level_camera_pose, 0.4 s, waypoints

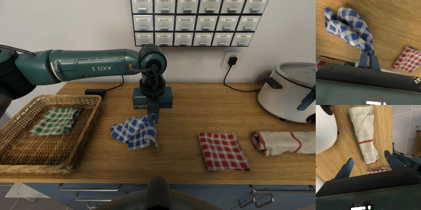R 479 302 274, -1 100 1, -1 1 -100, 91. L -15 340 303, -1 100 0, 100 1 5, 8. Base. Head 0 42. Camera 1358, 0 67 74, 100 0 0
R620576319499600501499501400091 L496585326499600500600501505008 B500500500 E500500

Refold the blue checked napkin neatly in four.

L511585326499600500600501505008
